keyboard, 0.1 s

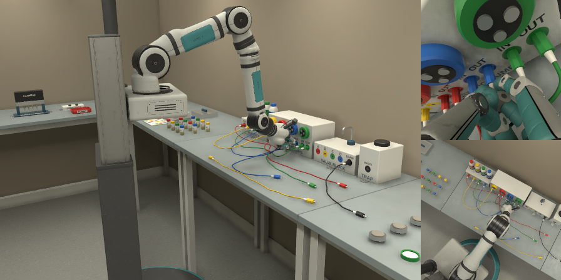R 343 523 1767, 64 55 54, -53 82 -20, 21, tips 0 31 91, 11 5 147, -4 -9 128, 7 -12 110, -10 2 147. Base. Camera 578, -1 27 96, 100 3 0

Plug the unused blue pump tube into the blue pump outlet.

> z4 thumb 0 0 1
